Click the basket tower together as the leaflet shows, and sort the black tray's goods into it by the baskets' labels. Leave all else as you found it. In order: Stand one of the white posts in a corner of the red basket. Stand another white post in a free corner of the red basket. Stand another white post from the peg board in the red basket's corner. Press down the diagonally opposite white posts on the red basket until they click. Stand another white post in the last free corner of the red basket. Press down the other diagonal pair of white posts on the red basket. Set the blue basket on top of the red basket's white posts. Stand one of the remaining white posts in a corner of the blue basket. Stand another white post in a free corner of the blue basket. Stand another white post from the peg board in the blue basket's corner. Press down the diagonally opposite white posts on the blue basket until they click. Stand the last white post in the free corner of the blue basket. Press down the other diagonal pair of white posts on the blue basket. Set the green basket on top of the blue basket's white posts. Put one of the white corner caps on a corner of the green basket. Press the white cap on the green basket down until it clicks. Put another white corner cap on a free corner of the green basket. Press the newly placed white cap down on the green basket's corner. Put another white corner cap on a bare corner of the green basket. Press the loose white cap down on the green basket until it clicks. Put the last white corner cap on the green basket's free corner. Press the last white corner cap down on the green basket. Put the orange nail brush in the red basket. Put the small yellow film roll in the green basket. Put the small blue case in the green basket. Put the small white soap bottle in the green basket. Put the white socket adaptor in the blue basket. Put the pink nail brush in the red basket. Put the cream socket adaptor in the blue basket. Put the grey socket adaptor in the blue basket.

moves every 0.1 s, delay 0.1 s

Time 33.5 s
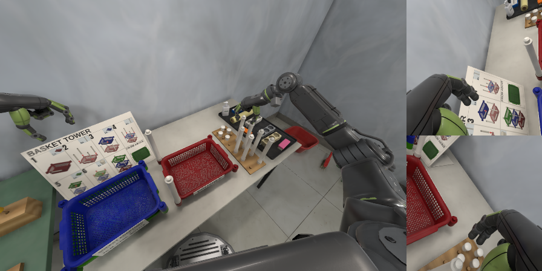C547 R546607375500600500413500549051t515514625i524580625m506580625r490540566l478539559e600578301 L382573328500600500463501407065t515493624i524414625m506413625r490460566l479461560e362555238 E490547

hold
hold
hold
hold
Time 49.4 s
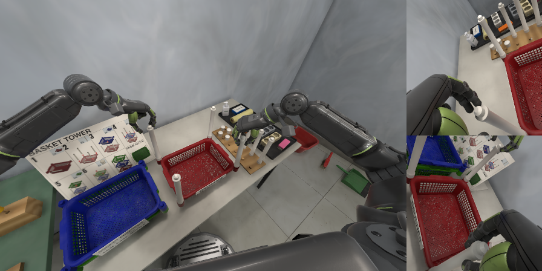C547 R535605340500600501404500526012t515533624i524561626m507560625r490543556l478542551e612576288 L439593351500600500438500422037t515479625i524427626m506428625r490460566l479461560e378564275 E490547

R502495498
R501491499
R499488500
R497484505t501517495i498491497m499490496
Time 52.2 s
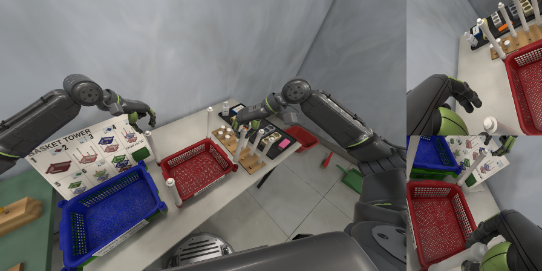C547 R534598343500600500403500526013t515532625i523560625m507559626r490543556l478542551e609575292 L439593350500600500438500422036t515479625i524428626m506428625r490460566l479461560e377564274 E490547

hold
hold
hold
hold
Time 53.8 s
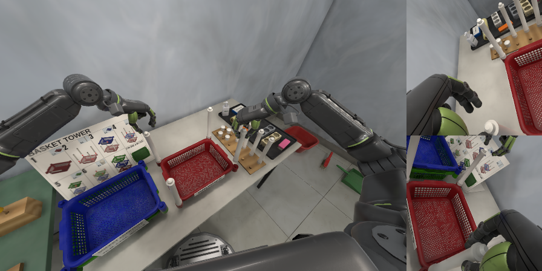C547 R534598343500600500403500526013t515532625i523560625m507559626r490543556l478542551e609575292 L439593350500600500438500421036t515479625i524428626m506428625r490460566l479461560e377564274 E490547

hold
hold
hold
hold
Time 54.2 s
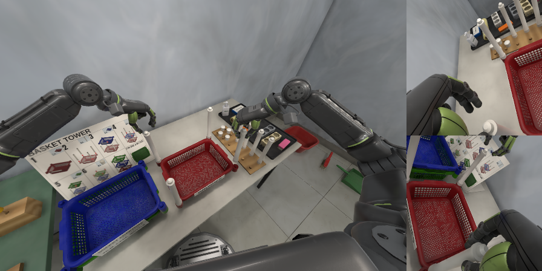C547 R534598343500600500403500526013t515532625i523560625m507559626r490543556l478542551e609575292 L439593350500600500438500421036t515479625i524428626m506428625r490460566l479461560e377564274 E490547

hold
hold
hold
hold
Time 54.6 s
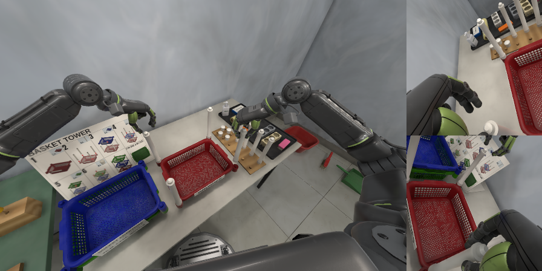C547 R534598343500600500403500526013t515532625i523560625m507559626r490543556l478542551e609575292 L439593350500600500438500421036t515479625i524428626m506428625r490460566l479461560e377564274 E490547

hold
hold
hold
hold
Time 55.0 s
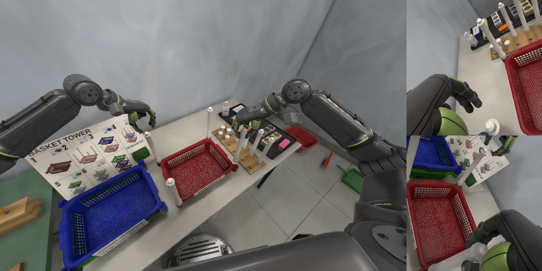C547 R534598343500600500403500526013t515532625i523560625m507559626r490543556l478542551e609575292 L439593350500600500438500421036t515479625i524428626m506428625r490460566l479461560e377564274 E490547

hold
hold
hold
R502506493
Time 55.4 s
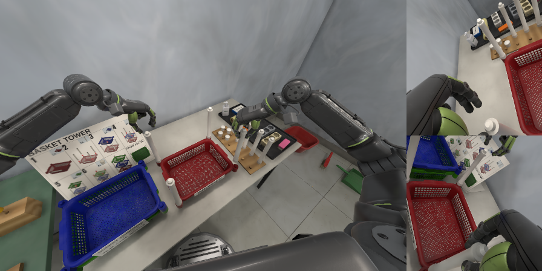C547 R534598343500600500403500526013t515532625i523560625m507559626r490543556l478542551e609575292 L439593350500600500438500421036t515479625i524428626m506428625r490460566l479461560e377564274 E490547

R504512488
R504510491
R501505496
R500502499
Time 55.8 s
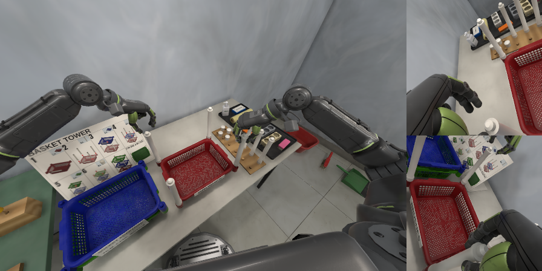C547 R535602340500600500403500526013t515532625i523560625m507559626r490543556l478542551e612575288 L439593350500600500438500422036t515479625i524428626m506428625r490460566l479461560e377564274 E490547

hold
hold
hold
hold
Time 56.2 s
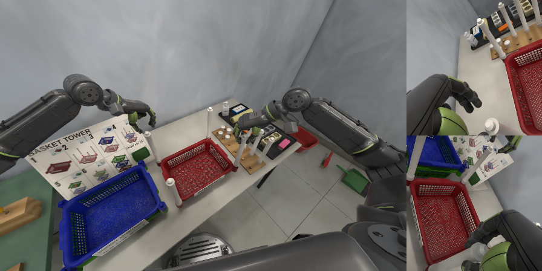C547 R535602340500600500403500526013t515532625i523560625m507559626r490543556l478542551e612576288 L439593350500600500438500422036t515479625i524428626m506428625r490460566l479461560e377564274 E490547

hold
R500502498
R500505499
R500505499
R499505499
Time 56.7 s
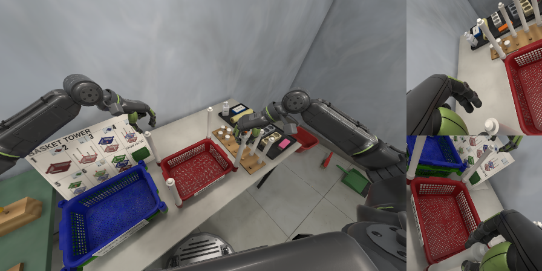C547 R536604340500600500403500526013t515532625i523560625m507559626r490543556l478542551e612576287 L439593350500600500438500422036t515479625i524428626m506428625r490460566l479461560e377564274 E490547

R499505498
R500505498
hold
R500500499
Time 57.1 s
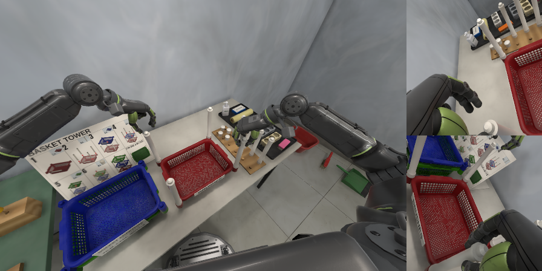C547 R535607340500600500403500526013t515532625i523560625m507559626r490543556l478542551e612577287 L439593350500600500438500421036t515479625i524428626m506428625r490460566l479461560e377564274 E490547

hold
hold
hold
hold
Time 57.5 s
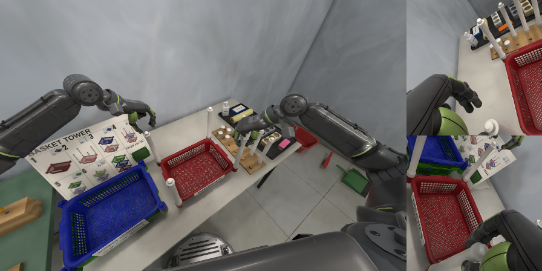C547 R535607340500600500403500526013t515532625i523560625m507559626r490543556l478542551e612577287 L439593351500600500438500421036t515479625i524428626m506428625r490460566l479461560e377564274 E490547

R499499499
hold
hold
hold
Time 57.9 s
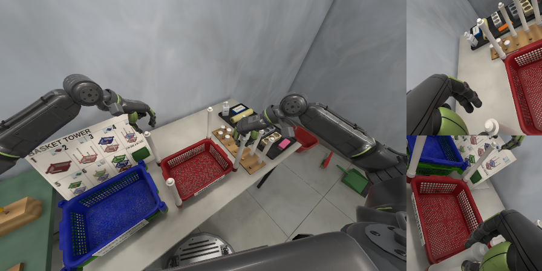C547 R535607340500600500403500526013t515532625i523560625m507559626r490543556l478542551e612577287 L439593351500600500438500421036t515479625i524428626m506428625r490460566l479461560e377564274 E490547

hold
hold
hold
hold
